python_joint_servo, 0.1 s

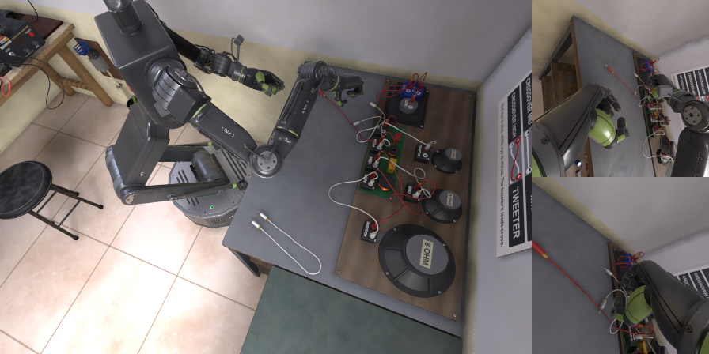R joints 39 59 -30 107 35 -71 19, 552 -390 93, 21 -31 -93, 98 13 18, 10, tips 18 29 107, 18 65 108, 6 44 74, -10 40 66, -22 39 59. L joints 35 -4 -72 115 -7 -74 153, 358 -242 133, 20 -97 -11, -83 -23 51, 4, tips 17 -33 107, 18 -61 108, 7 -43 74, -10 -40 66, -21 -40 59. Torso joints 302. Base. Camera 21 -845 807, 16 44 -88, 86 -50 -9
right.servo_j([0.674, 1.025, -0.519, 1.866, 0.611, -1.244, 0.333])
right.gripper.move(0.010)
right.move_thumb(0.018, 0.029, 0.107)
right.move_index(0.018, 0.065, 0.108)
right.move_middle(0.006, 0.044, 0.074)
right.move_ring(-0.010, 0.040, 0.066)
right.move_little(-0.022, 0.039, 0.059)
left.servo_j([0.618, -0.070, -1.257, 2.010, -0.115, -1.294, 2.668])
left.gripper.move(0.004)
left.move_thumb(0.017, -0.033, 0.107)
left.move_index(0.018, -0.061, 0.108)
left.move_middle(0.007, -0.043, 0.074)
left.move_ring(-0.010, -0.040, 0.066)
left.move_little(-0.021, -0.040, 0.059)
torso.move(0.302)
base.move(0.000, 0.000, 0.000)

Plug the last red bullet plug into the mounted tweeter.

right.servo_j([0.662, 0.946, -0.459, 1.834, 0.768, -1.257, 0.436])
right.gripper.move(0.011)
right.move_little(-0.021, 0.039, 0.058)
left.servo_j([0.618, -0.071, -1.258, 2.009, -0.115, -1.294, 2.668])
left.move_thumb(0.017, -0.033, 0.106)
left.move_middle(0.007, -0.044, 0.073)
